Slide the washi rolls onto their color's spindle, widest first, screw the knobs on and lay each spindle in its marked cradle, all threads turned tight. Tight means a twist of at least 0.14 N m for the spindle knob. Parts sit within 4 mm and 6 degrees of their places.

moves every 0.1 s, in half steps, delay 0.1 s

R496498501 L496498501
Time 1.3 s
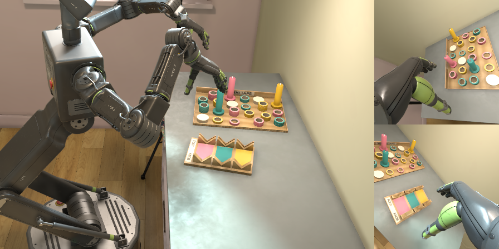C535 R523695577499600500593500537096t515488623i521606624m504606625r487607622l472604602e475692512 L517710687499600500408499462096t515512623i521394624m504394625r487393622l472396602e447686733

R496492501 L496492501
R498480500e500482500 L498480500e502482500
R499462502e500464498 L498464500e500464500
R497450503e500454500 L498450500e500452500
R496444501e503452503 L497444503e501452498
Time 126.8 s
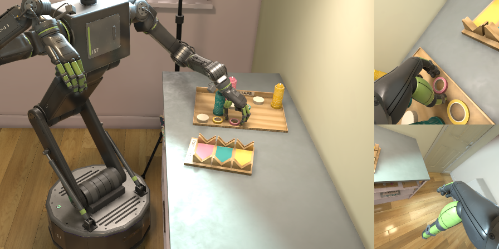C535 R421674546500600501575501433096t515488623i521606624m504606625r487607622l472604602e342671561 L563773651501600500407501537048t515485624i523422625m507422625r490460566l479461560e507737728

L500506502t500496500i500505500m500505500r499500500
Li500505500m500505500
Lt500495500i500505500m500505500r500500501
Li500503500m500504500
Lt500495500
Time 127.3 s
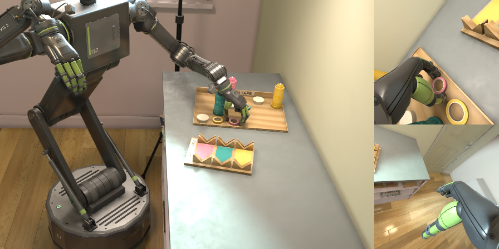C535 R420674546500600501575500433096t515488623i521606624m504606625r487607622l472604602e342671561 L562774651501600500407501537041t515483625i523428625m507428625r490460566l479461559e506738728

Lt500494500l500500501
Lt500495499i500502499
Lt500490498i500504499m500504499r500500498l500499499
L500502502t501485497i500506499m499506498r500500497l501500497
L500482502l501500497
L501456504t501486498i499506499m500507498r500500497l501500497
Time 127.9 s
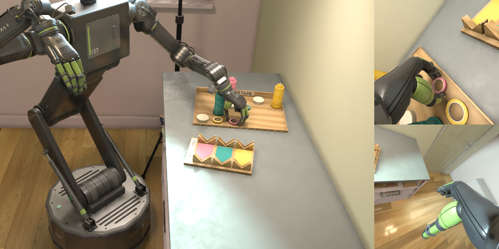C535 R421674546500600501575501433096t515488623i521606624m504606625r487607622l472604602e342671561 L562774651500600500407500537035t515481624i524431625m506430625r490460564l479461558e507738728

L500422508500502498500r500500497
L497402515r500500497l500500498
L500398535500506500500t500489498i499505499r500500497l500500498
L502412559500512500500t500490498m499506498l500500498e521454555
L505434583500518500500t500489498r500499497l500499498
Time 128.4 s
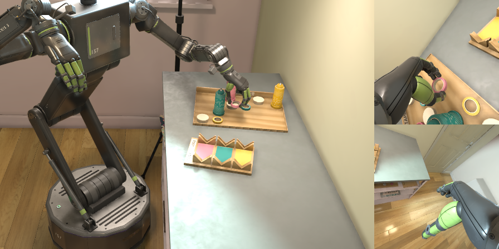C535 R421675546500600501575501433096t515488623i521606624m504606625r487607622l472604602e342671561 L563752656501600500408502540034t515480624i523432625m507430625r491460560l479461554e512732730

L504456598500520502500t500488498i499506499m500507498l500499498
L504468604500522502500t500489498i500505499m500506498
L504474606500522500500t500492499i500504499m500505499r499499499l500499499
L504476604500522500500t500491499r499499499l500499499e455456587
L505476600500522500500e453482560
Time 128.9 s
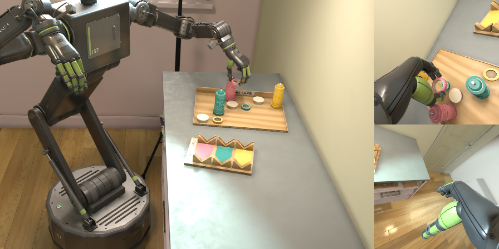C535 R421674546500600501575501433096t515488623i521606624m504606625r487607622l472604602e342671561 L565742683501600499418501557035t515481624i524432625m506430625r490459557l478459552e508717757

L505480581500518500500t501489498i499504499m500506498r500499499l500499499e459500536
L504486561502512500500t501487498i499505499
L503492532502506500500m500507498r500498499
L500498510t500491498i500503499m500505498
hold
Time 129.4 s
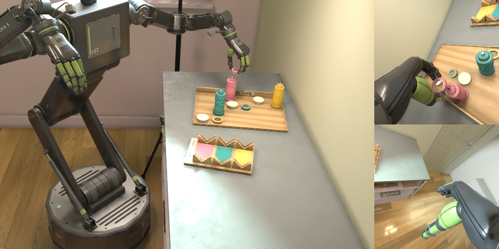C535 R421674546500600500575501433096t515488623i521606624m504606625r487607622l472604602e342671561 L566738699501600499425502566035t515481624i524432625m506430625r490457556l478458551e499716766

hold
Lt500491499m500505499
hold
L500498498
hold
hold
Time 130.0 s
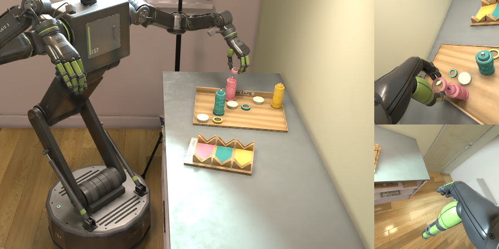C535 R421674546500600500575501433096t515488623i521606624m504606625r487607622l472604602e342671561 L566738699501600499425501566035t515481624i524432625m506430625r490457556l478458551e499716766

L500500500
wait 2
L487508499
L477520499
L481528498
L490528500
